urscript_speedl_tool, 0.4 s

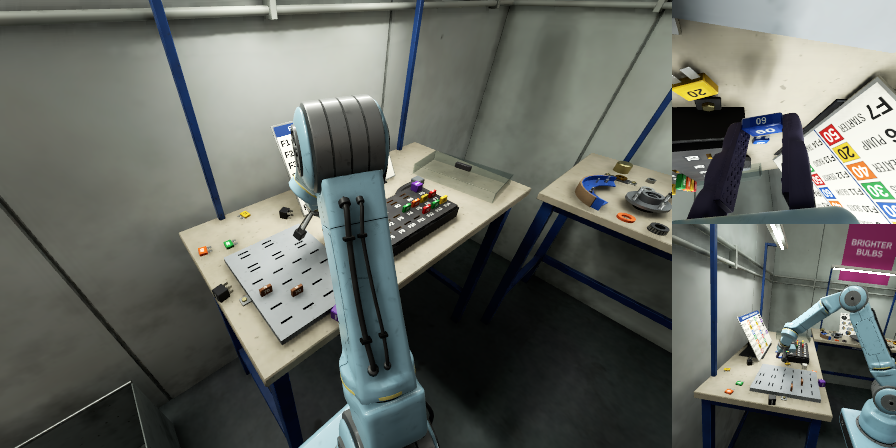R -30 505 659, 13 88 46, -92 -6 37, 28. Base. Head -38 38. Camera 562, 0 62 78, 100 0 0

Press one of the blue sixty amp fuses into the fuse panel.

speedl(in_tool([-0.096, -0.114, -0.035, 0.00, 0.60, 1.52]), a=5)
rq_move(255)
set_base([0.000, 0.000, 0.000])
set_head([0.00, 0.00])
